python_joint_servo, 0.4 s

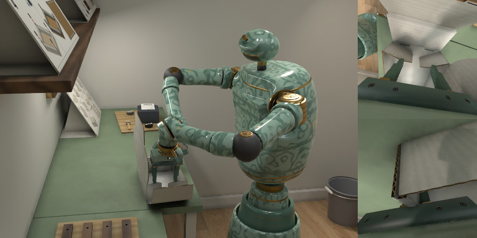R joints 106 11 -123 100 75 -71 127, 542 -34 23, 51 0 -86, 1 100 1, 10. L joints 90 40 -85 95 115 -97 -8, 535 175 82, 3 -14 -99, 100 -1 3, 68. Torso joints 263. Base. Camera 818 1412 766, -24 -91 -33, -97 25 2
right.servo_j([1.858, 0.184, -2.152, 1.740, 1.308, -1.247, 2.212])
right.gripper.move(0.010)
left.servo_j([1.577, 0.703, -1.489, 1.650, 2.014, -1.698, -0.134])
left.gripper.move(0.068)
torso.move(0.263)
base.move(0.000, 0.000, 0.000)

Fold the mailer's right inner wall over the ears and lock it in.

right.servo_j([1.836, 0.173, -2.170, 1.745, 1.252, -1.255, 2.262])
left.servo_j([1.561, 0.703, -1.492, 1.636, 2.004, -1.688, -0.151])
torso.move(0.261)
